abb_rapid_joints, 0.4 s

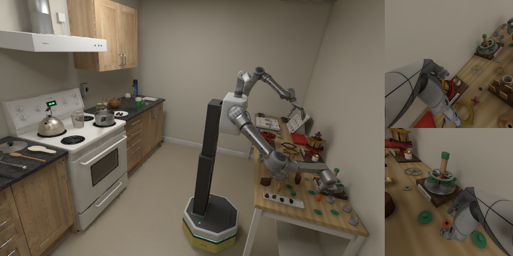R joints 47 45 -49 71 89 -47 -6, 737 -247 919, -17 31 -94, 86 50 0, 26, tips 14 21 134, 16 80 136, 7 47 80, -11 44 71. L joints -31 134 23 118 101 -25 29, 590 391 1244, 0 0 -100, -96 29 0, 104, tips 9 10 133, 25 -112 135, 7 -113 135, -11 -113 131. Torso joints 855. Base. Camera 128 -1620 1772, -23 90 -37, 96 28 9
T_ROB_R: MoveAbsJ [47.0,44.9,-49.0,71.2,88.9,-47.4,-5.8], vmax, fine, tool0;
T_ROB_R: g_MoveTo 25.8;
T_ROB_R: Set_thumb [13.8,21.4,134.3];
T_ROB_R: Set_index [16.0,79.7,135.9];
T_ROB_R: Set_middle [7.0,47.0,80.1];
T_ROB_R: Set_ring [-10.5,43.7,70.9];
T_ROB_L: MoveAbsJ [-31.2,133.8,22.6,118.0,101.4,-25.3,29.2], vmax, fine, tool0;
T_ROB_L: g_MoveTo 103.7;
T_ROB_L: Set_thumb [8.8,10.0,133.1];
T_ROB_L: Set_index [24.9,-112.4,134.9];
T_ROB_L: Set_middle [6.5,-112.6,135.3];
T_ROB_L: Set_ring [-11.4,-113.3,131.3];
Set_torso [855.5];
Set_base [0.0,0.0,0.0];

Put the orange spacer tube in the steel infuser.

T_ROB_R: MoveAbsJ [47.1,42.8,-48.6,66.9,90.2,-47.7,-10.0], vmax, fine, tool0;
T_ROB_R: g_MoveTo 18.0;
T_ROB_R: Set_thumb [14.8,26.4,134.3];
T_ROB_R: Set_index [15.9,72.7,135.9];
T_ROB_R: Set_middle [6.9,47.1,79.7];
T_ROB_R: Set_ring [-10.5,43.8,70.2];
T_ROB_L: MoveAbsJ [-31.3,133.9,22.7,117.9,101.5,-25.3,29.1], vmax, fine, tool0;
T_ROB_L: Set_thumb [8.8,9.9,133.1];
Set_base [0.0,0.1,0.0];
